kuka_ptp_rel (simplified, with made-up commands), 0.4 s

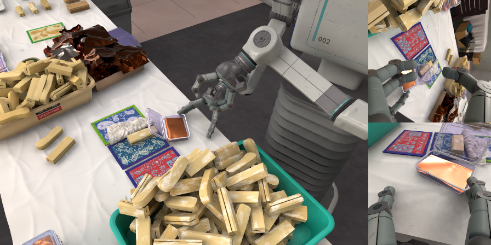R joints -50 10 0 123 -48 -17 146, 340 -356 823, 85 -15 -50, -13 -99 7, 126, tips 0 -73 147, 12 73 147, -12 75 147. L joints 65 -5 -90 103 17 -85 -123, 439 -267 1047, 63 -39 -67, 40 -58 71, 40, tips 0 29 130, 12 -28 131, -12 -28 131. Torso joints 312. Camera 986 81 1641, -55 -42 -72, -61 79 1

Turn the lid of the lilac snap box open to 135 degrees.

R: PTP_REL {A1 0.30, A2 5.61, A3 -1.97, A4 2.32, A5 5.24, A6 -6.59, A7 -0.48}
R: SET_index({index_x 0.0, index_y -3.9, index_z 0.3})
L: PTP_REL {A1 0.75, A2 3.42, A3 1.86, A4 4.89, A5 1.37, A6 -1.91, A7 -1.02}
L: GRIP(39.4)
